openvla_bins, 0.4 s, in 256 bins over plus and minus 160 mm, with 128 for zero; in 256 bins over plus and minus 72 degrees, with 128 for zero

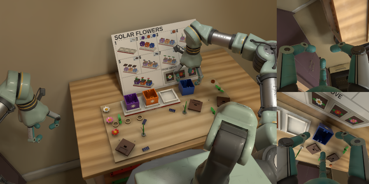R 232 -68 1082, 3 69 72, 98 -16 11, 78, tips 0 -47 147, 40 23 147, -41 24 147. L -344 143 844, 3 69 72, 91 -32 27, 42, tips 0 29 132, 25 -14 132, -25 -14 132. Base. Camera 847, -3 -69 -73

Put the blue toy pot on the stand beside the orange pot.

128 133 133 128 128 128 140 128 128 128 128 128 128 128 128 128 128 128 128 128 128 128 76 128 128 128 128 128 128 128 128 128 128 128 128
